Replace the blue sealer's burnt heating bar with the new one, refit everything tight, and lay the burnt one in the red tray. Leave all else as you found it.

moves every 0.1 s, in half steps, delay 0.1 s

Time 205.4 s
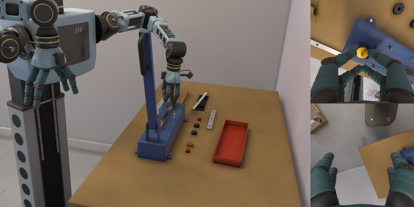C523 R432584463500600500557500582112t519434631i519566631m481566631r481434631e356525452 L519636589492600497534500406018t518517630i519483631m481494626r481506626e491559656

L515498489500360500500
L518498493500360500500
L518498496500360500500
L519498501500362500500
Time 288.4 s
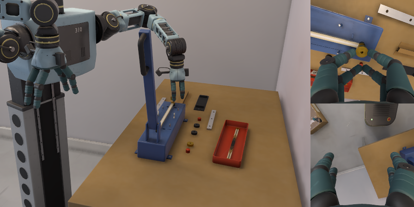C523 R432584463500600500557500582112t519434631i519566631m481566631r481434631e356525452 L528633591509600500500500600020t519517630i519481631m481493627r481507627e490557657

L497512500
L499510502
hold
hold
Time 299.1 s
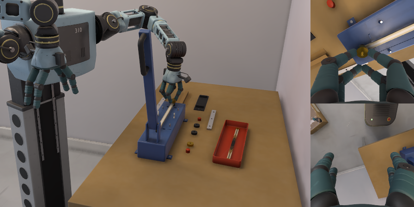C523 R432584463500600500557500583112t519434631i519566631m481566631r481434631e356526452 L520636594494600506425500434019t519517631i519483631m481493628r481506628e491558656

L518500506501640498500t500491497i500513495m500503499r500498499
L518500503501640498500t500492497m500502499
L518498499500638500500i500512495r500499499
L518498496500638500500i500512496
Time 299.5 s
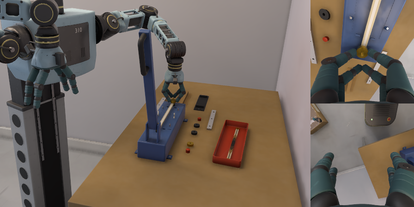C523 R432584463500600500557500583112t519434631i519566631m481566631r481434631e356526452 L523636595501600509401500512019t519517631i519482631m481493628r481507628e491558656

L517498490500638500500i500513495r500498499
L514498488501632498500t500491497i500515495m500504498r500496499
L507498490500592500500t499490497i500516494m500505498r500495498
L504498495500548500500
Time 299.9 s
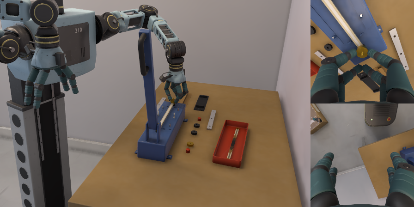C523 R432584463500600500557500582112t519434631i519566631m481566631r481434631e356526452 L527636594507600505441500581019t519517631i519482631m481494628r481507628e491558656

hold
Lt500491497i500515495m500503499
Li500514495r500497499
Lt500494498i500510497m500502499r500498499
L499496502t500498500i500504499m500501500r500499500
L497494500500492500500t500501500i500499500m500499500r500501500
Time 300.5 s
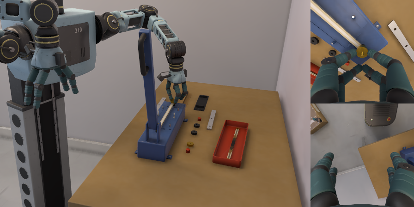C523 R432584463500600500557500582112t519434631i519566631m481566631r481434631e356526452 L527636593507600504451500587019t519517631i519482631m481493628r481507628e491558656

L494494505500454500500t500503500i500497500m500497500r500503500
L489496512500408500500t500505500i500495500m500495500r500505500
L483498513500376500500t500507500i500494500m500488502r500512502
L479500512500364500500t500503500i500497500m500488503r500512503
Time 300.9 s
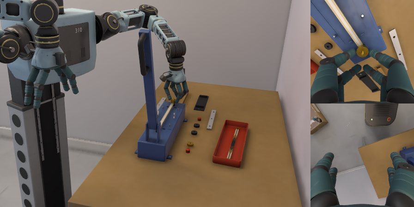C523 R432584463500600500557500582112t519434631i519566631m481566631r481434631e356526452 L526635594505600507425500566027t519522631i519478631m481490628r481510628e491558656

L478500506500362500500m500489502r500510502
L478498503500360500500r500506501
L478498499500360500500r500504501
L479498495500360500500
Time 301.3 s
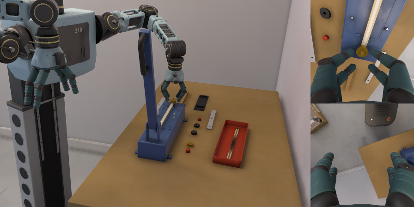C523 R432584463500600500557500582112t519434631i519566631m481566631r481434631e356526452 L522635595499600509401500488032t519524631i519476631m481478631r481522630e491558656

L481500491500362500500
L482500487500362500500m500499500
L486500485500362500500
L490498483500360500500
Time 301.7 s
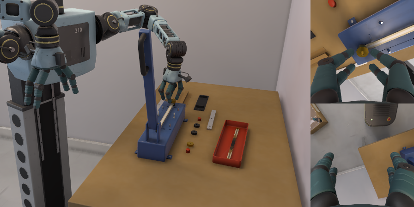C523 R432584463500600500557500582112t519434631i519566631m481566631r481434631e356526452 L519635593493600505443500418032t519524631i519476631m481477631r481523631e491558656

L494498481500360500500
L498498479500360500500
L503500480500362500500
L506500482500362500500
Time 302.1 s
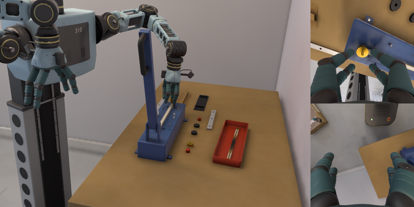C523 R432584463500600500557500582112t519434631i519566631m481566631r481434631e356526452 L519635590491600498524500403032t519524631i519476631m481476631r481523631e491558656

L511500485500362500500
L514498488500360500500
L516498492500360500500e499506504
L516498495498360499500
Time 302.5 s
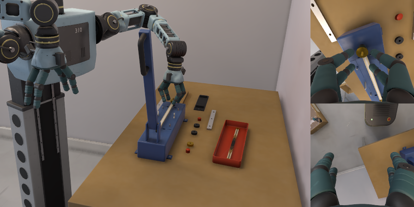C523 R432584463500600500557500582112t519434631i519566631m481566631r481434631e356526452 L521635587495600493588501453032t519524631i519476631m481476631r481523631e491557656

L518498499498362499500
L518500503500362500500
L517500507500362500500
L515498511500360500500
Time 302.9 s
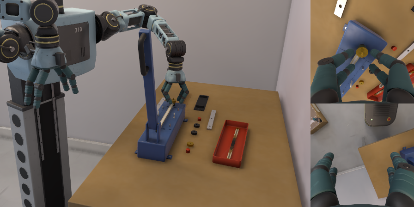C523 R432584463500600500557500582112t519434631i519566631m481566631r481434631e356525452 L525635587503600492594500535032t519524631i519476631m481476631r481523631e490558657

L512498514500360500500
L510500517500360500500
L506502519500362500500
L503504520500368500500
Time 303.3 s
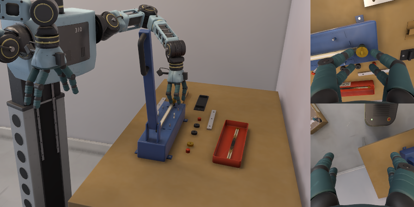C523 R432584463500600500557500582112t519434631i519566631m481566631r481434631e356525452 L527635589508600497536500593032t519524631i519476631m481476631r481523631e490558657

L501502513498408499500
L500500507500452500500
hold
hold
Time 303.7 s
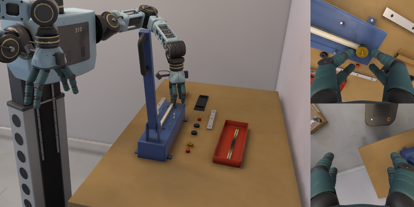C523 R432584463500600500557500582112t519434631i519566631m481566631r481434631e356525452 L528636592508600501485500599032t519524631i519476631m481476631r481523631e490558657

hold
Lt500495500i500506500m500504501r500495500
L497500500
Lt500495500i500506500m500505500r500495500
Lt500495500i500502500m500506500r500495500
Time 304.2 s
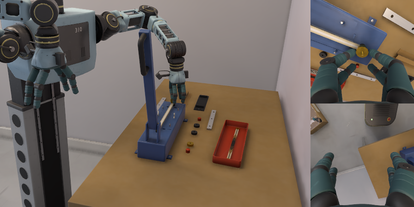C523 R432584463500600500557500582112t519434631i519566631m481566631r481434631e356525452 L528636592508600501485500599024t519520631i519480632m481479631r481519631e491558656

Lt500489496i500518493m500517494r500484494
L497498500498508499500t500479490i500533482m500530484r500470484
L498498493498546499500t500477488i500537478m500530481r500470481
L497498488500592500500t500482492i500530484m500515491r500485491
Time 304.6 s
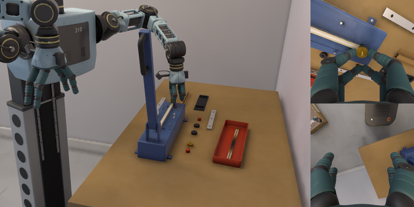C523 R432584463500600500557500582112t519434631i519566631m481566631r481434631e356525452 L528636592509600501488500599018t519516630i519482631m481494626r481505626e490558657

L493498482501624498500t500486494i500527487m500511494r500489494
L490498480501636498500t500487494i500525488m500509495r500491495
L485498484500638500500t500488495i500524490m500509496r500492496
L482498487500640500500i500523490m500508496
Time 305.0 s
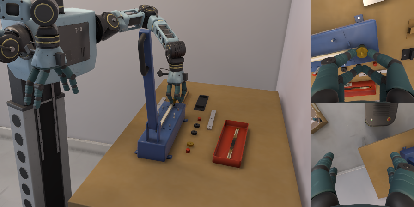C523 R432584463500600500557500582112t519434631i519566631m481566631r481434631e356525452 L527636588507600495557500582018t519517630i519482631m481494626r481505626e490558657

L480498490500640500500t500486495i500524489m500509495r500491495
L479498495500640500500
L478498499500638500500
L478498503500638500500
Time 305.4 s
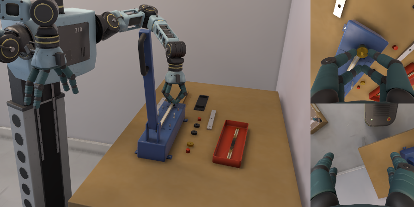C523 R432584463500600500557500582112t519434631i519566631m481566631r481434631e356525452 L523636586501600491599500512018t519517630i519483631m481494626r481505626e490558657

L479498509500638500500
L482498511500640500500
L484498515500640500500
L487498518501640498500
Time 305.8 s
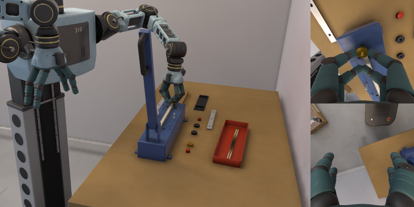C523 R432584463500600500557500582112t519434631i519566631m481566631r481434631e356525452 L520636587493600493575501434018t519517630i519483631m481494626r481505626e491558656

L490498520500640497500
L495498521500640500500
L499498522500638500500
L505498521500638500500
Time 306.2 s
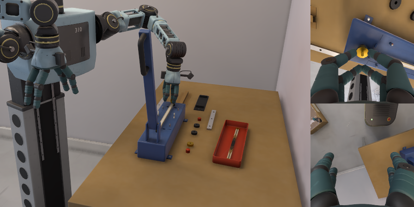C523 R432584463500600500557500583112t519434631i519566631m481566631r481434631e356525452 L518636591491600500500500400018t519517630i519483631m481494626r481505626e491558656

L507498520500640500500
L511498518500640500500t500487495i500522490m500509496r500492496
L514498515501640498500
L517496510501638498500
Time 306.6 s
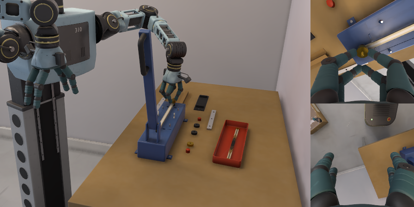C523 R432584463500600500557500582112t519434631i519566631m481566631r481434631e356525452 L520636594494600507425500434018t519517630i519483631m481494627r481505626e491558656

L518496506500638500500
L519498501500638500500
L518498499500640500500
L518498493500640500500
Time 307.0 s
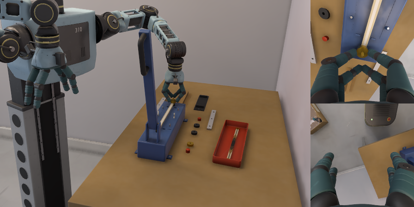C523 R432584463500600500557500583112t519434631i519566631m481566631r481434631e356525452 L524636595501600509401500512018t519517630i519483631m481494627r481505626e491558656

L515496489500640500500
L512496487500630500500m500508496e499502502
L507496490498592499500e498504503
Le496502502
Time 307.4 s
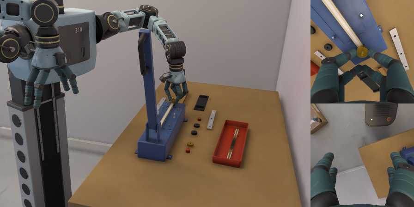C523 R432584463500600500557500582112t519434631i519566631m481566631r481434631e356525452 L526636594507600506434500575018t519517630i519483631m481494627r481505626e491558656

L498496499500516500500
hold
L497498500500500500500
hold
